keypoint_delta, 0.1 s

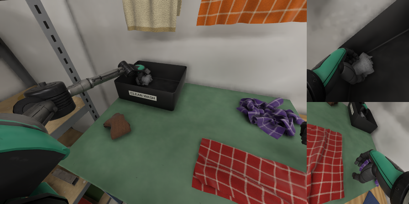R 427 326 169, 1 100 0, -54 0 84, 28, tips 15 25 124, 24 69 126, 7 68 125, -10 40 66, -21 39 60. L -90 413 713, 9 94 33, -25 34 -90, 56, tips 15 -12 124, 21 -83 125, 4 -82 125, -13 -82 122, -28 -84 109. Base. Head 29 36. Camera 1317, -4 66 75, 100 5 0

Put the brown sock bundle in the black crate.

R500500500502500496497500504t500500500i500500500m500500500r500500500l500500500 L499498499501499504499502496t500500500i500500500m500500500r500500500l500500500 B500500500 E500500
